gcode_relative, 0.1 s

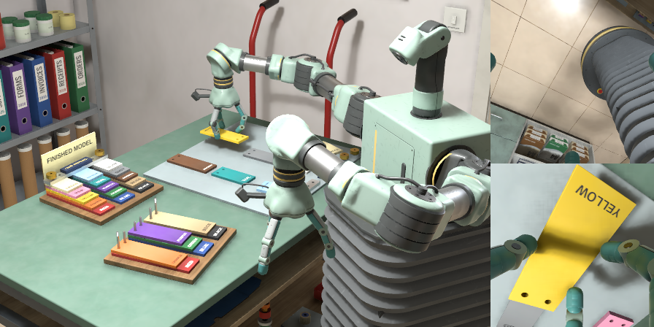R 208 -781 907, -4 -3 -100, -84 -54 5, 63, tips 0 -45 147, 30 21 146, -30 21 146. L 427 149 1050, 0 0 -100, 0 -100 0, 142, tips 0 82 147, 71 -41 147, -71 -41 147. Base. Camera 976 1303 1840, -33 -84 -43, -93 38 -1

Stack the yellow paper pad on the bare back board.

T1 G91 G1 X7.1 Y9.3 Z13.4 A0.0 B-0.1 C-2.8 S48.0
T1 M100 (index) 0.9 1.0 0.1
